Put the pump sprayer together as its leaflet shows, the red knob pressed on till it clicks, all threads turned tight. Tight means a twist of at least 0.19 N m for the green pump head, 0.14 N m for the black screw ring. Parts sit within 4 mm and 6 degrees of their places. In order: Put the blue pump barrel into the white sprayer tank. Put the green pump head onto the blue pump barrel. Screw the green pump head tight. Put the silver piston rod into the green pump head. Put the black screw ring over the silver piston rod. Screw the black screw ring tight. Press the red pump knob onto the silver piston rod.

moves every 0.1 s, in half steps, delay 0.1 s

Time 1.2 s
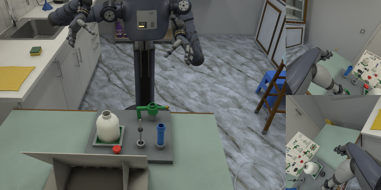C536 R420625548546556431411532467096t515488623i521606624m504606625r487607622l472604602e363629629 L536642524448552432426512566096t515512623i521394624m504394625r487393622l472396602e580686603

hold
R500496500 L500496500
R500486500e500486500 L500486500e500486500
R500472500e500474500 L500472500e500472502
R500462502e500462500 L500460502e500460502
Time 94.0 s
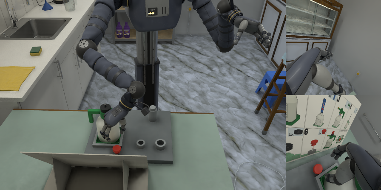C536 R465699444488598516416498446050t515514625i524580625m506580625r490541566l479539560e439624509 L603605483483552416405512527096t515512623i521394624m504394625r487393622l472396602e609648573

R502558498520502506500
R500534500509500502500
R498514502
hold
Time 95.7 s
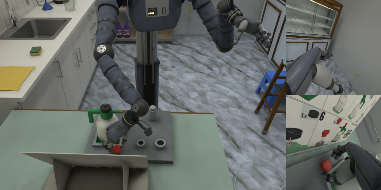C536 R465709444486596523415500447050t515514625i524580625m506580625r490541566l479539560e454629509 L603605483483552416405512527096t515512623i521394624m504394625r487393622l472396602e609648573

R500516500
hold
hold
hold
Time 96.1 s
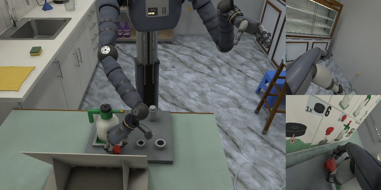C536 R465712444486596523415500447050t515514625i524580625m506580625r490541566l479539560e456629510 L603605483483552416405512527096t515512623i521394624m504394625r487393622l472396602e609648573

hold
Rt500509500i500492500m500492500
R500500500500502500500t500512500i500488500m500488500
Rt500512500i500488500m500488500
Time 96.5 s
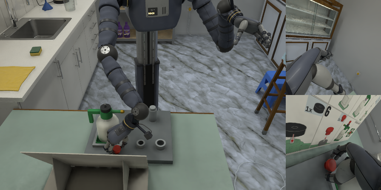C536 R465712444486596523415500447034t515522625i524571625m506571625r490541566l479539560e456629510 L603605483483552416405512527096t515512623i521394624m504394625r487393622l472396602e609648573

Rt500503499i500499500m500499499
Rt501513497i499497499m500497498r500500498l500500498
Rt502522494i499493498m500492497r500500497l500500497
Rt501524493i499490498m500490497
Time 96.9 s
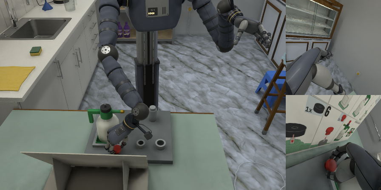C536 R465712444486596523415500447030t516525624i524571625m506570625r490541564l479539558e456629510 L603605483483552416405512527096t515512623i521394624m504394625r487393622l472396602e609648573

Rt501522493i499487497m500488496r500500497l501500497
Rt501522493m499487496r500500497
Rl501501498
Rr500500497l500500498
R500486500
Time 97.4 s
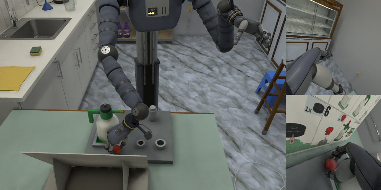C536 R465712444486596523415500447029t516525624i524570625m506569625r490540561l479540555e456629510 L603605483483552416405512527096t515512623i521394624m504394625r487393622l472396602e609648573

R500462500r500501497l500500498
R500438500500494500500
R499420504500486498500e428466487
R497406507498482498500t502526491i498486496m500487495r500501498l500501498
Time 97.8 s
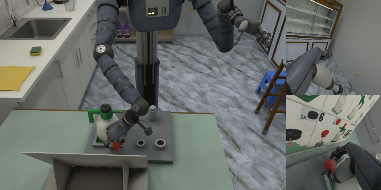C536 R465702444485596522417500445029t516525624i524570625m506569625r490541558l479540553e445625508 L603605483483552416405512527096t515512623i521394624m504394625r487393622l472396602e609648573

R496400509498478498500t502529490i498485496m500485495
R497398513500474498500t503532488i498483495m500484494
R494398518500472498500r500501499l500501499
R491400523500470498500t502531488
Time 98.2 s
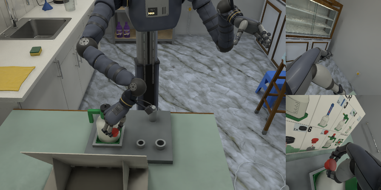C536 R464681447483597517428500431029t516526624i524570625m506569625r490542556l478541551e428616508 L603605483483552416405512527096t515512623i521394624m504394625r487393622l472396602e609648573

R486404532500464498500t502530489i497484495e427452514
R484410540500458498500e421450523
R480420549500454500500t502529490m500485495e417452534
R477436554500450500500t502528490i498485496m500486495
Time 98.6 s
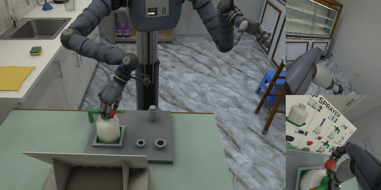C536 R461660454480597510450499413029t515526624i523570625m506569625r490543556l478542551e411606514 L603605483483552416405512527096t515512623i521394624m504394625r487393622l472396602e609648573

R475456555502446502500
R479478552503444503500t502527491
R483498543501446504500
R488510531501452504500t502526491i498486496
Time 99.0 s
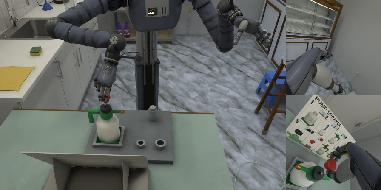C536 R456652465475597501489499401029t516525624i523570625m506569625r490543556l478542551e396600526 L603605483483552416405512527096t515512623i521394624m504394625r487393622l472396602e609648573

R494514518503462503500
R497512507503476503500t501519495i499489498m500490497
R500506502500490502500t501518495i499490498
hold
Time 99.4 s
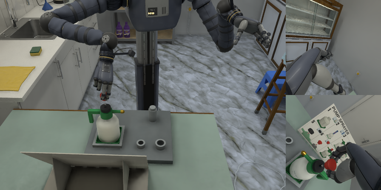C536 R454655468473596496513500401029t515525624i524570625m506569625r490543556l478542551e392599530 L603605483483552416405512527096t515512623i521394624m504394625r487393622l472396602e609648573

R500500500
hold
Rt501520494i499489497m500490496
R498500500502500498500
R498512498501500494500m500489496
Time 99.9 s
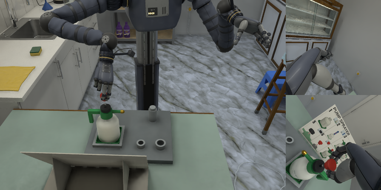C536 R454655468473596496514500401029t515525624i524569625m507569625r490543556l478542551e392598531 L603605483483552416405512527096t515512623i521394624m504394625r487393622l472396602e609648573

R496522499500500490500t501521494
R496526499500500490500t501522494
R498524500i498489497
R500524500
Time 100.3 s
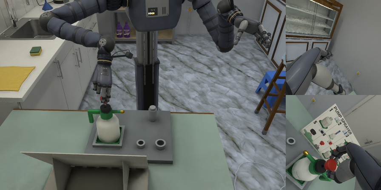C536 R454659468479598496513499401029t515525624i524569625m507569625r490543556l478542551e390599533 L603605483483552416405512527096t515512623i521394624m504394625r487393622l472396602e609648573

R500522500
R500512500
hold
R500500502
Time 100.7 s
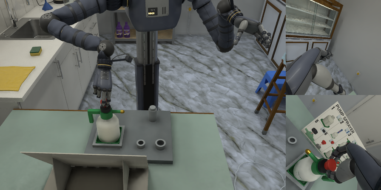C536 R454663468479598496514499401029t515525624i524569625m507569625r490543556l478542551e391600533 L603605483483552416405512527096t515512623i521394624m504394625r487393622l472396602e609648573

hold
hold
hold
R500504500
R500510500
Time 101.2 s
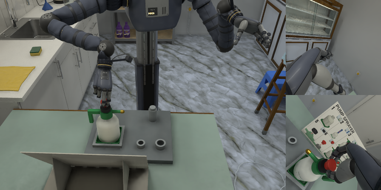C536 R454663468479598496514499401029t515525624i524569625m507569625r490543556l478542551e391600533 L603605483483552416405512527096t515512623i521394624m504394625r487393622l472396602e609648573

R500512500
R500516502t503526492i498488497m499488496
R498520500t504529490i498486496m499486495
R498522500t505532488i498484495m499485494
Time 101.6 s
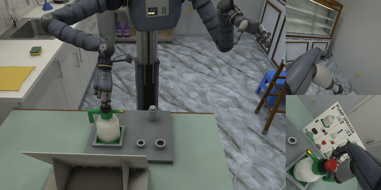C536 R454664468479598495513498401029t514525624i523569625m506569625r490543556l478542551e391601533 L603605483483552416405512527096t515512623i521394624m504394625r487393622l472396602e609648573

R498522500
R496518501t505532488m500484494
R496506501t504533488i498485496
R496494501
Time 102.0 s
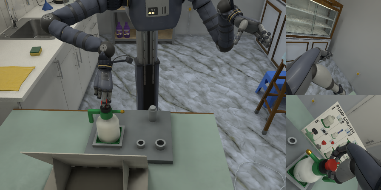C536 R454664468479598495513498401029t514525624i524569625m506569624r490543556l478542551e391601533 L603605484483552416405512527096t515512623i521394624m504394625r487393622l472396602e609648573

R498480500
R500468500t503530490i498486496m500486495
R500466502t502522494i499490498m500490497r499501499
R500472502t502521494e498484498
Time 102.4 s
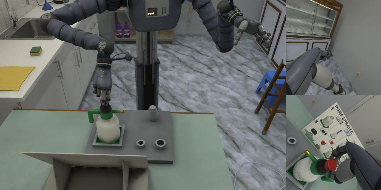C536 R454659468479598496513499401029t515525624i524569625m506569625r490543556l478542551e390599533 L603605483483552416405512527096t515512623i521394624m504394625r487393622l472396602e609648573

R502482500
Rt502520494i498491497
R500500500
Rt502521494
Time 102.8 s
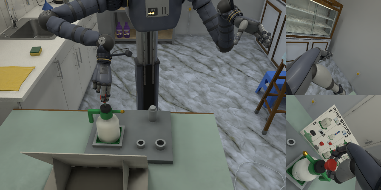C536 R454657468479598496514499401030t515525624i524570625m506569625r489543555l478542550e390598533 L603605483483552416405512527096t515512623i521394624m504394625r487393622l472396602e609648573

Rt502522494i499489498m499489496
Rt502523493
hold
Rt501523493m500488496
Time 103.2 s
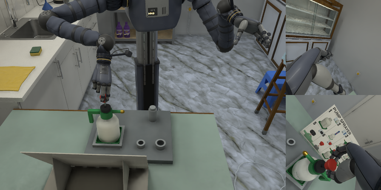C536 R454657468479598496514499401029t515525624i524570625m506569625r489543555l478542550e390598533 L603605483483552416405512527096t515512623i521394624m504394625r487393622l472396602e609648573

hold
hold
hold
R500516502t501522494m500489496
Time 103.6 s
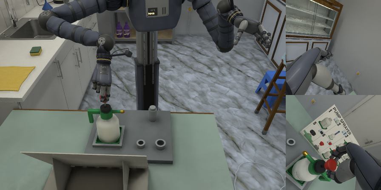C536 R454657468479598496513499401029t515525624i524570625m506569625r489543555l478542550e390598533 L603605483483552416405512527096t515512623i521394624m504394625r487393622l472396602e609648573

R500532502
R500536500
R500528500
hold
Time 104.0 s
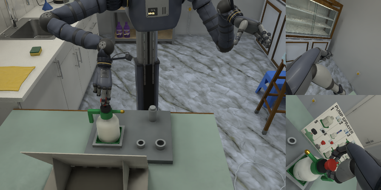C536 R454663468479598496514499401029t515525624i524569625m506569625r489543555l478542550e391600533 L603605483483552416405512527096t515512623i521394624m504394625r487393622l472396602e609648573

R500502502
hold
Rt501521494i499490497
hold
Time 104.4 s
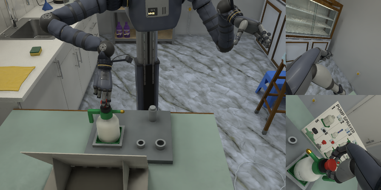C536 R454664468479598496513499401029t515525624i524569625m506569625r489543555l478542550e391600533 L603605483483552416405512527096t515512623i521394624m504394625r487393622l472396602e609648573

hold
Rt501511497i499495499m500495498
Rt501500500i499500500m500499500
R500502500t500498500i500502500m500501500
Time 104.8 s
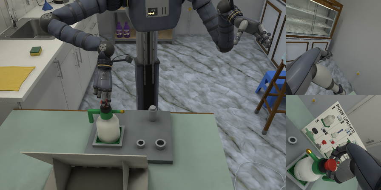C536 R454664468479598496513499401031t515524624i524570625m506570625r489543555l478542550e391600533 L603605483483552416405512527096t515512623i521394624m504394625r487393622l472396602e609648573

Rt500498500i500503500m500503500
Rt500497500i500504500m500504500
Rt500492500i500507500m500508500r500499502l500499501
Rt500490500i500509500m500509500r500498506l501498505
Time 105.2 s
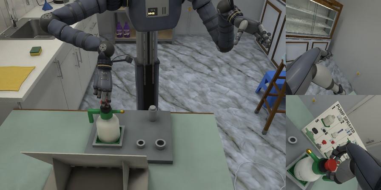C536 R454664468479598496513499401037t515521624i524574625m506573625r489543555l478542550e391600533 L603605483483552416405512527096t515512623i521394624m504394625r487393622l472396602e609648573

R500498500r500499504l501499504
Rr500499507l501498504
Rt500499500r500499505l501499504
R500486500t500494500i499506500m500507500l500499504
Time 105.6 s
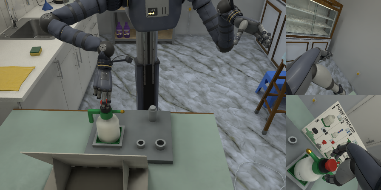C536 R454664468479598496514499401054t515512624i524582625m506581625r490541563l479539556e391600533 L603605483483552416405512527096t515512623i521394624m504394625r487393622l472396602e609648573

R500462500498500500500t500492500i499508500m500508500r500500502
R493446504489498494500r500500502
R481440514471496482500i500503500l501500501
R459444527464496475500
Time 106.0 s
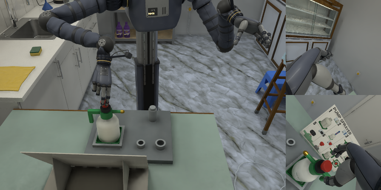C536 R453655468483598489514492401069t515505624i523589625m506589625r490541566l478539559e386596539 L603605483483552416405512527096t515512623i521394624m504394625r487393622l472396602e609648573

R436452545469496480500
R425468551481498490500
R423490552496500501500
R437510540
